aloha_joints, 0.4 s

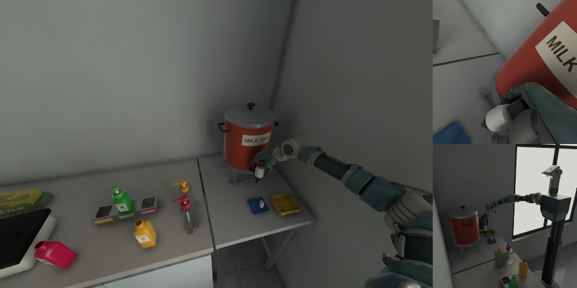R joints 50 72 -55 89 84 -50 -9, 569 -379 196, -1 0 -100, 93 36 -1, 51, tips 14 14 125, 24 79 125, 6 80 125, -10 40 66, -21 39 59. Torso joints 847. Base. Camera 137 -31 724, 78 -22 -58, -28 -96 0
[0.880, 1.253, -0.966, 1.550, 1.468, -0.872, -0.165, 0.53, 0.014, 0.014, 0.125, 0.024, 0.079, 0.125, 0.006, 0.080, 0.125, -0.010, 0.040, 0.066, -0.021, 0.039, 0.059, 0.847, 0.000, 0.000, 0.000]

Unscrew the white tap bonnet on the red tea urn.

[0.735, 1.186, -0.801, 1.744, 0.812, -1.137, 0.856, 0.52, 0.014, 0.014, 0.125, 0.024, 0.079, 0.125, 0.006, 0.080, 0.125, -0.010, 0.040, 0.066, -0.021, 0.039, 0.059, 0.846, 0.000, 0.000, 0.000]
